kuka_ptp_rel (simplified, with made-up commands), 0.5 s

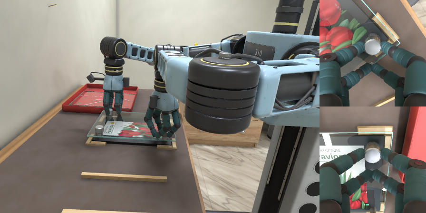R joints 75 20 -68 74 71 -102 140, 548 -93 813, 0 0 -100, -1 -100 0, 19, tips 19 -17 130, 19 17 131, -19 5 127, -19 -8 127. L joints 88 33 -90 117 -92 90 -142, 380 63 813, 0 0 -100, -70 72 0, 18, tips 19 17 130, 19 -17 130, -19 -8 127, -19 5 126. Torso joints 554. Base. Camera 410 653 1118, -3 -94 -35, -100 1 7

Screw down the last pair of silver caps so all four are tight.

R: PTP_REL {A1 0.02, A2 -0.79, A3 0.25, A4 -0.87, A5 -0.30, A6 -0.43, A7 7.64}
R: GRIP(31.4)
R: SET_thumb({thumb_x -0.4, thumb_y -18.8, thumb_z 3.6})
R: SET_index({index_x 0.0, index_y 22.7, index_z 6.3})
R: SET_middle({middle_x 0.0, middle_y 16.3, middle_z 4.5})
R: SET_ring({ring_x 0.0, ring_y -15.8, ring_z 4.6})
L: PTP_REL {A1 0.00, A2 -0.39, A3 0.14, A4 -0.77, A5 0.24, A6 -0.06, A7 -8.42}
L: GRIP(30.5)
L: SET_thumb({thumb_x 0.1, thumb_y 18.6, thumb_z 4.1})
L: SET_index({index_x 0.0, index_y -24.7, index_z 6.6})
L: SET_middle({middle_x 0.0, middle_y -13.8, middle_z 4.4})
L: SET_ring({ring_x 0.0, ring_y 15.0, ring_z 5.0})
